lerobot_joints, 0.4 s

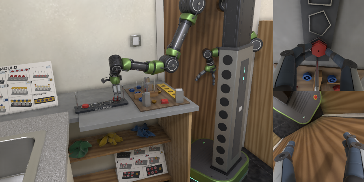R joints -37 -42 129 -4 -109 -2, 179 -159 824, 26 16 -95, 72 62 30, 126, tips 0 -75 146, 12 74 147, -12 74 147. L joints 70 21 84 42 -106 94, 323 666 910, 1 0 -100, 89 -46 1, 34, tips 0 27 145, 12 -25 146, -12 -24 146. Torso joints 678. Base. Camera -697 1439 1384, 69 -64 -33, -69 -72 -6
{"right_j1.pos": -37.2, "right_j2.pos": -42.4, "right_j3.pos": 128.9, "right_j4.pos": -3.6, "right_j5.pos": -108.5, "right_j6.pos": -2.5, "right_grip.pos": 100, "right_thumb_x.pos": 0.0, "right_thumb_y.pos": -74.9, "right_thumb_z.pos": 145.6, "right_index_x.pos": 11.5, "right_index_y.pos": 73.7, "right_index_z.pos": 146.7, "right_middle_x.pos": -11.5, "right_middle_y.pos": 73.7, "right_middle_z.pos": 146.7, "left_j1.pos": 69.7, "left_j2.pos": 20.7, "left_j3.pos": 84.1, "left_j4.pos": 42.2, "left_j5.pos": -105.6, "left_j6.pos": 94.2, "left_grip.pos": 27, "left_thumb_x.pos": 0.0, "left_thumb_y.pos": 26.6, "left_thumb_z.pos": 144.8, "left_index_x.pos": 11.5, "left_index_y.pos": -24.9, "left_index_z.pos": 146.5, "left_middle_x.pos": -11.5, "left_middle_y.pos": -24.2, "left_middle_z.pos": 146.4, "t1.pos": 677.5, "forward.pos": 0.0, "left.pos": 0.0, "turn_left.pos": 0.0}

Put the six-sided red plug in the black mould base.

{"right_j1.pos": -37.2, "right_j2.pos": -42.4, "right_j3.pos": 128.9, "right_j4.pos": -3.6, "right_j5.pos": -108.5, "right_j6.pos": -2.5, "right_grip.pos": 100, "right_thumb_x.pos": 0.0, "right_thumb_y.pos": -74.8, "right_thumb_z.pos": 145.6, "right_index_x.pos": 11.5, "right_index_y.pos": 73.6, "right_index_z.pos": 146.8, "right_middle_x.pos": -11.5, "right_middle_y.pos": 73.6, "right_middle_z.pos": 146.8, "left_j1.pos": 69.7, "left_j2.pos": 21.1, "left_j3.pos": 83.3, "left_j4.pos": 41.6, "left_j5.pos": -105.6, "left_j6.pos": 94.1, "left_grip.pos": 15, "left_thumb_x.pos": 0.0, "left_thumb_y.pos": 17.0, "left_thumb_z.pos": 142.5, "left_index_x.pos": 11.5, "left_index_y.pos": -16.2, "left_index_z.pos": 144.4, "left_middle_x.pos": -11.5, "left_middle_y.pos": -16.8, "left_middle_z.pos": 144.7, "t1.pos": 677.5, "forward.pos": -0.1, "left.pos": 0.0, "turn_left.pos": 0.0}
